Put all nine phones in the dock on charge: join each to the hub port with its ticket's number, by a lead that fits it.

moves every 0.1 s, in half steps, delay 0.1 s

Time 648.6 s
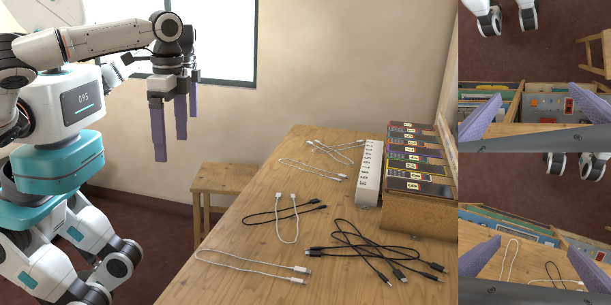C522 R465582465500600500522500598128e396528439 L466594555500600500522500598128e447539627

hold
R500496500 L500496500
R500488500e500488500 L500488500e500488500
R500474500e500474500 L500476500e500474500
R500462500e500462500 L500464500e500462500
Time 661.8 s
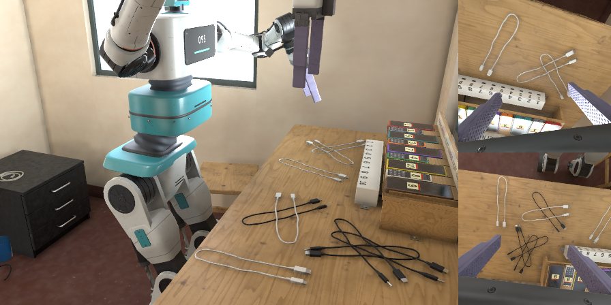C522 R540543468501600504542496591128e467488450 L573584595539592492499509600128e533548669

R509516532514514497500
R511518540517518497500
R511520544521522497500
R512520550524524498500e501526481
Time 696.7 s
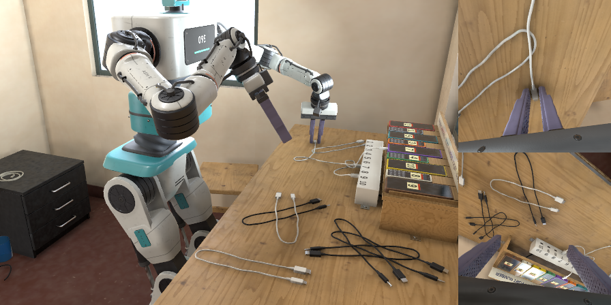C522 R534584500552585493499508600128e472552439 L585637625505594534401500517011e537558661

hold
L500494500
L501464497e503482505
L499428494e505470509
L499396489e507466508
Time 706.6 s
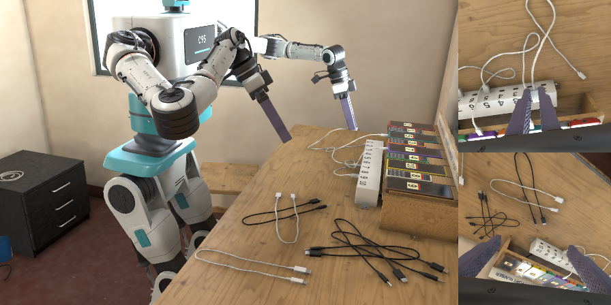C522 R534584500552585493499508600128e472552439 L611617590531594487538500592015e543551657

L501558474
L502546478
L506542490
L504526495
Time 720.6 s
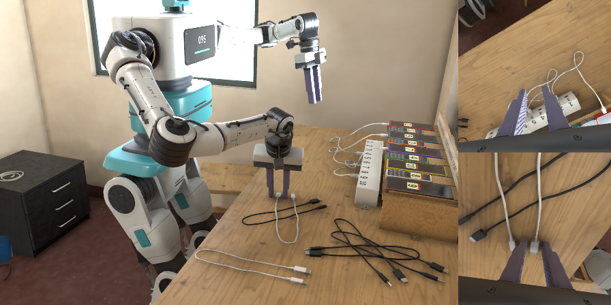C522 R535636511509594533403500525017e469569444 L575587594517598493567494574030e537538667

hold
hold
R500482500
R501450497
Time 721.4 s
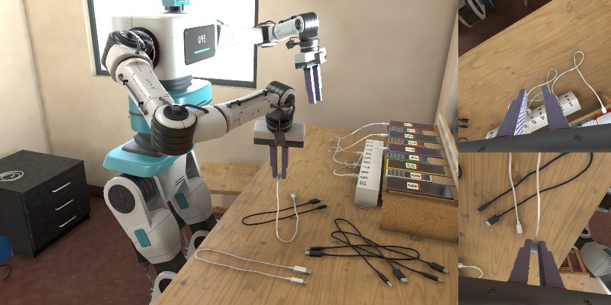C522 R535613510510594532403502525015e471559441 L575587594517598493567494574030e537538667

R500374496495502482500
R504376495491506475500 L500500500
R518392499492522474500
R542418502502550478500
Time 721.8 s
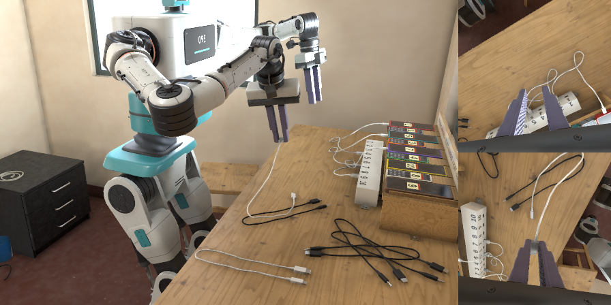C522 R536586509528592525407520532015e472548438 L575587594517598493567494574030e537538667

R560450505511568482500
R568480507515576487500
R569498509518580492500e550500536
R570500511518582492500
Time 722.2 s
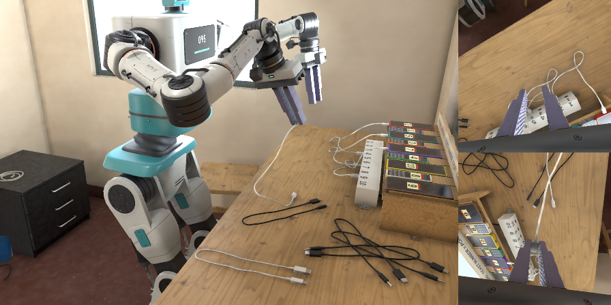C522 R550580511548587513441521578015e480547443 L575588594517598493567494574030e537538667

R571500508518582492500
R569500509520580491500
R569504509520580491500
R568510507519580494500
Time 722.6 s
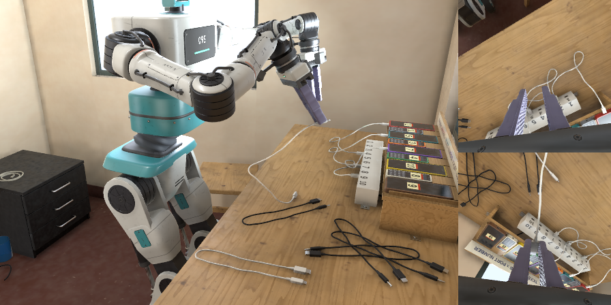C522 R565580513554584493498510599015e493548456 L575587594517598493567494574030e537538667

R563534506516568500500
R551568501515550510500
R537590497514530517500
R522598494512512521500
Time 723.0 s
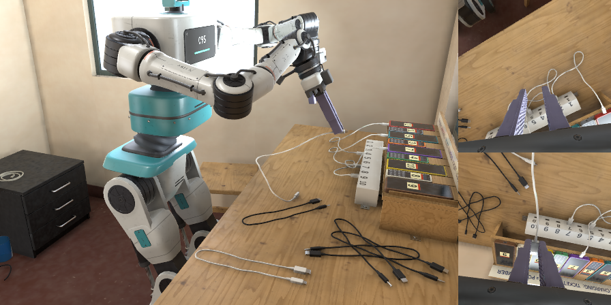C522 R577593514543589482537501593015e501553470 L575587594517598493567494574030e537538667

R515600494511502519500e497528515
R513600495508500514500
R513598495505498509500
R511598496502498503500
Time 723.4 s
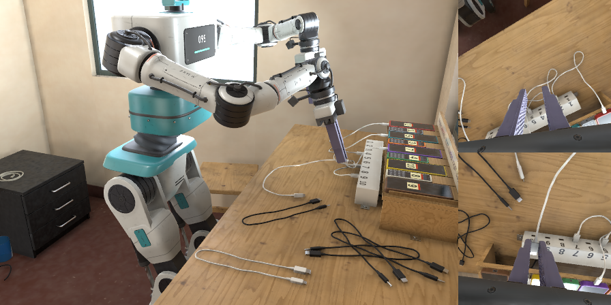C522 R580615512532594487538500593015e500560475 L575588594517598493567494574030e537538667

R510590494
R510578494
R508554498
R503524501
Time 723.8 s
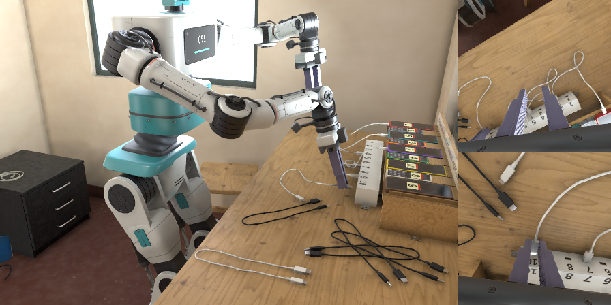C522 R582631511532594487537500593015e499567478 L575588594517598493567494574030e537538667

hold
hold
hold
R508500493
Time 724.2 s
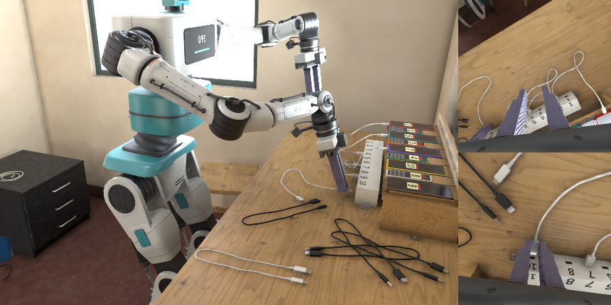C522 R582632511532594487537500593015e498567478 L575587594517598493567494574030e537538667

R515500489
R517500490
R517500493
R518498495499500498500
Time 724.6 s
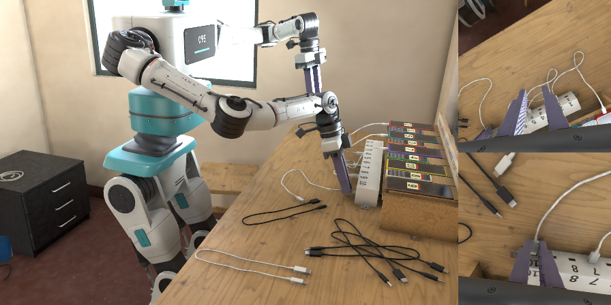C522 R585632510532594487537500593015e500566480 L575587594517598493567494574030e537538667

R520498491498500497500
R524498489
R524498489499502494500
R522498490
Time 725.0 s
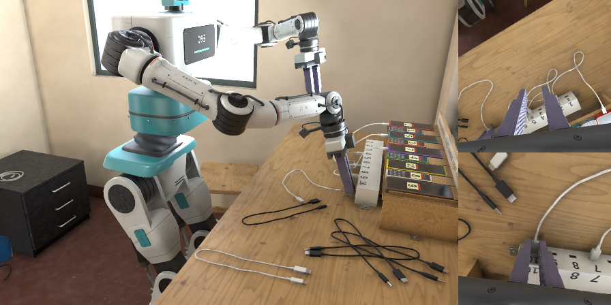C522 R587632509531594487538500593015e501565482 L575587594517598493567494574030e537538667

R519498489
R510498494497500495500
R501498497498500497500e499498489
R499498498499500498500e499496489
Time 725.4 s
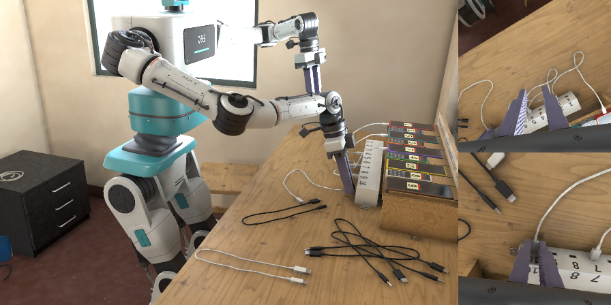C522 R587632509531594487538500593015e501565481 L575588594517598493567494574030e537538667

hold
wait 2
R499498498500500500511
hold
hold
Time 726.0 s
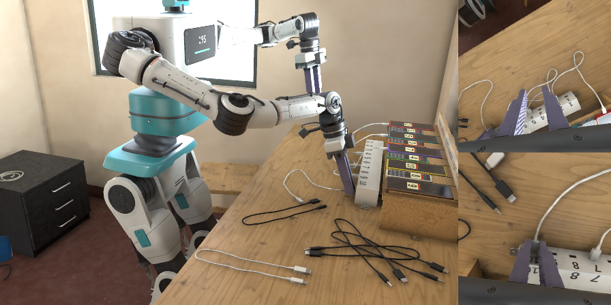C522 R587632509531594487537500593015e501565480 L575587594517598493567494574030e537538667

hold
R498494501
R497466502
R493428504
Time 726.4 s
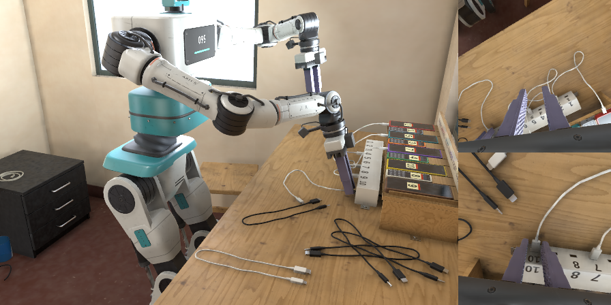C522 R586631509532594487538500593026e501564479 L575588594517598493567494574030e537538667

R484396504499504498500
R467386503498514497500
R434410496494538490500e493480467
R400444490490562483500
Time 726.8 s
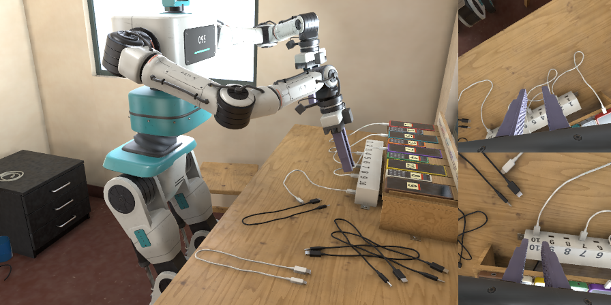C522 R581608509533593484545500589026e500558473 L575588594517598493567494574030e537538667

R381476484487578482500e489510485
R376504483490582487500e500494496
R398546486491570496500e505486502
R427584488493550504500e508486507
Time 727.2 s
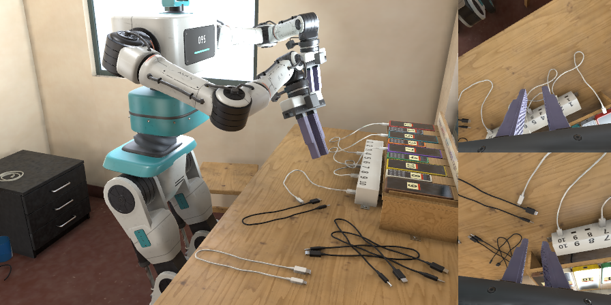C522 R556605507528587459585497553026e499558470 L575587594517598493567494574030e537538667

R459594493498528505500e507488505
R487578498e505492504
R497544499501502502500e502498503
R498514501e501500502
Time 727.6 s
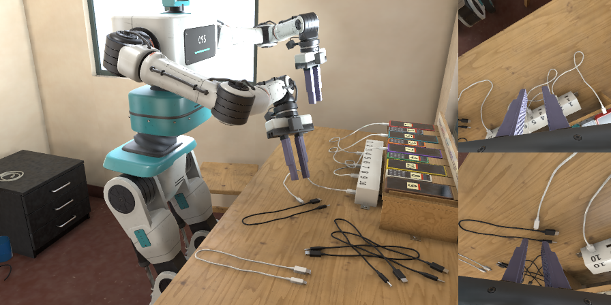C522 R549623505519586453593500537026e500556472 L575587594517598493567494574030e537538667

Re502496499
hold
hold
R500532500500498500500
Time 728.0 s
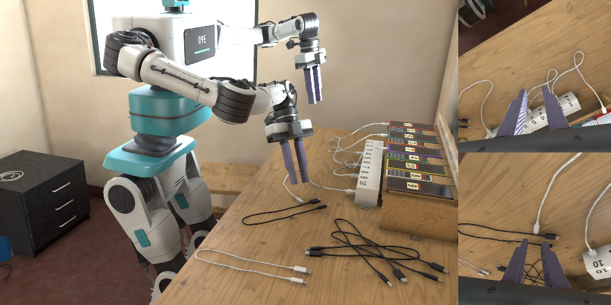C522 R549624505518587454593500537026e501555471 L575588594517598493567494574030e537538667

R501560502
R501560502500498500500
R502542499
R500524500
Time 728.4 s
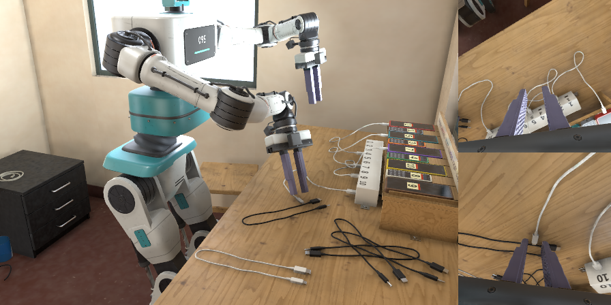C522 R549634505519587454593500538026e499561473 L575587594517598493567494574030e537538667

hold
hold
hold
R500500500500500500474
hold
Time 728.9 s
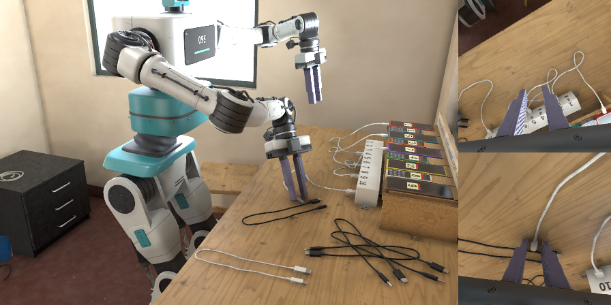C522 R549636505519587454592500538026e499562473 L575587594517598493567494574030e537538667

hold
hold
hold
hold
R498484501
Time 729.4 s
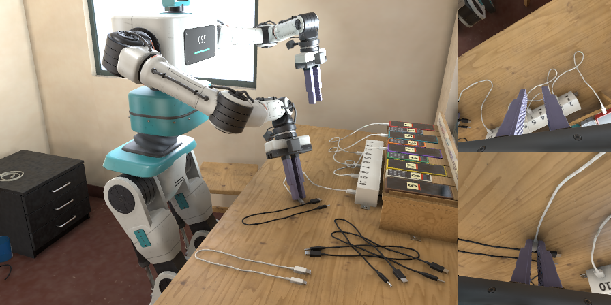C522 R549636505519587454592500538011e499562473 L575587594517598493567494574030e537538667

R499454503
R498424505e510460490
R498400505e520424491
R510392510499494498500e525396495
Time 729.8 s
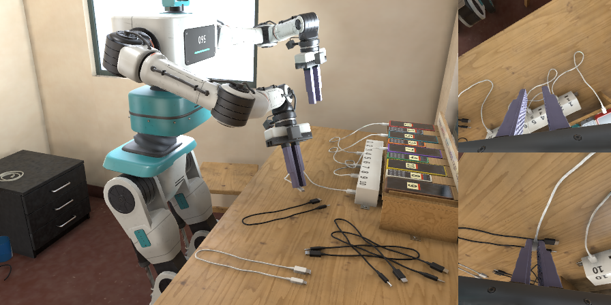C522 R549621507520587454592499538011e501552471 L575587594517598493567494574030e537538667

R531396515498482497500e523394508
R561422519495470496500e516416516
R591460522496458497500e511448519 Le500504500
R609488523497448499500
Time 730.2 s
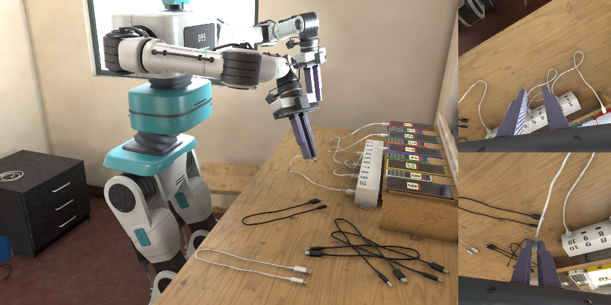C522 R561604511531585457582499557011e505534474 L575587594517598493567493574030e537538667

R617496524499444498500
R616498522499446498500
R611504522499448498500
R604512517500454500500
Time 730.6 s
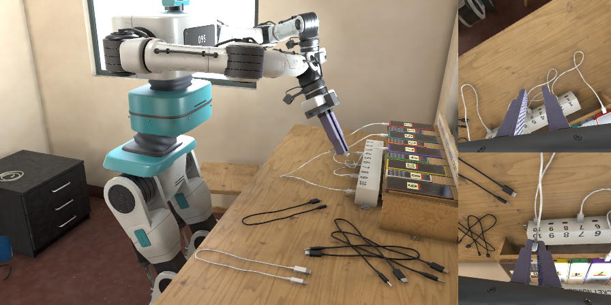C522 R586604516545585472553500584011e507535479 L575587594517598493567494574030e537538667

R589520507502464503500
R570530497502478503500
R551536492502490503500
R530530492
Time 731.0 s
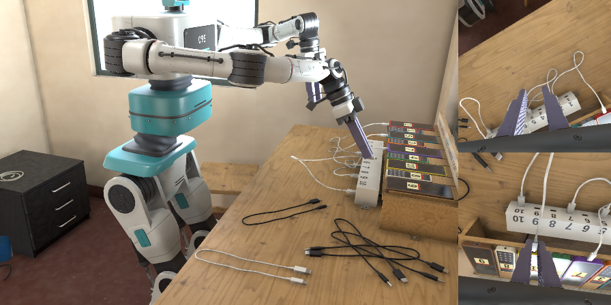C522 R601609516546587481537501593011e509540487 L575587594517598493567494574030e537538667

R512516493
hold
hold
hold
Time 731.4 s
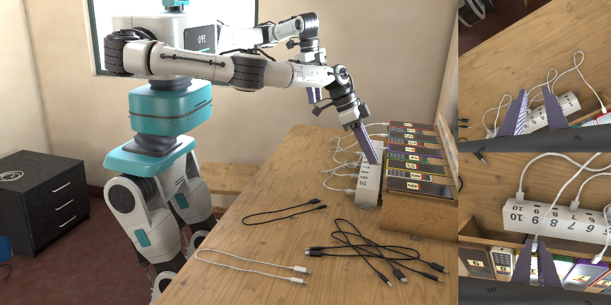C522 R603611515546587481537500593011e509541488 L575587594517598493567494574030e537538667

hold
R508500498
R516500496
R518500495
